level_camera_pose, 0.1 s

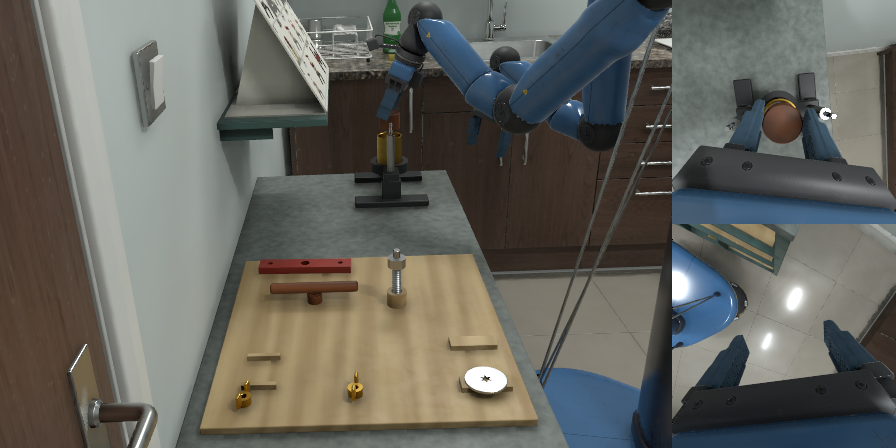R 376 557 1732, -15 99 2, -57 -10 81, 94. L 101 405 1554, -38 92 11, 29 0 96, 48. Base. Camera 1408, -2 40 91, 100 4 0
R594639683485599502443490581094 L525601639462592511529500596048 B500500500

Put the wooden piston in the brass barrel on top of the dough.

L525601639462592512529500596038
